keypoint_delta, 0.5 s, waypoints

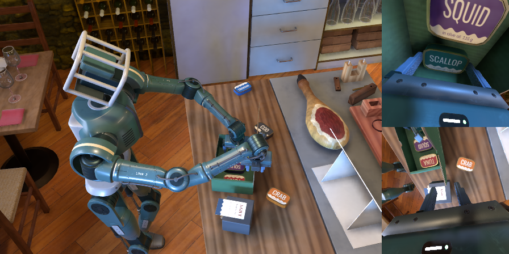R 168 1260 973, 3 97 25, 99 1 -14, 44. L 127 1505 1271, 4 97 22, -98 1 17, 106. Base. Camera 2381, -5 72 69, 100 7 0

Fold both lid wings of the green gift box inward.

R500500500 L507357540492502473491506469 B500500500
